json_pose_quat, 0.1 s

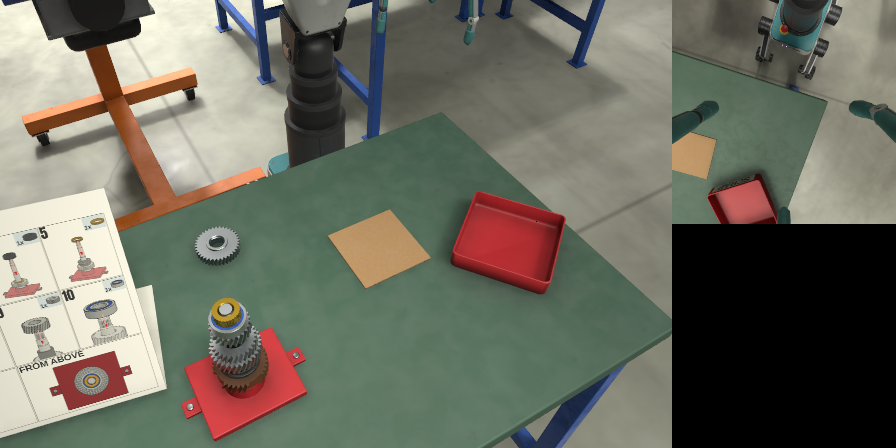R 375 49 265, 0 0 -100, 18 98 0, 156, tips 0 -85 200, 73 42 200, -73 42 200. Base. Camera 1122 -508 765, -59 30 -75, 46 89 -1
{"arm": {"position": [0.375, 0.049, 0.265], "rotation": [0.000, -0.091, -0.996, 0.001], "gripper": 0.156, "thumb": [0.000, -0.085, 0.200], "index": [0.073, 0.042, 0.200], "middle": [-0.073, 0.042, 0.200]}, "base": [0.000, 0.000, 0.000]}

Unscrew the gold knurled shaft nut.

{"arm": {"position": [0.414, -0.010, 0.266], "rotation": [0.001, -0.194, -0.981, 0.001], "gripper": 0.139, "thumb": [0.000, -0.074, 0.200], "index": [0.063, 0.037, 0.200], "middle": [-0.064, 0.037, 0.200]}}
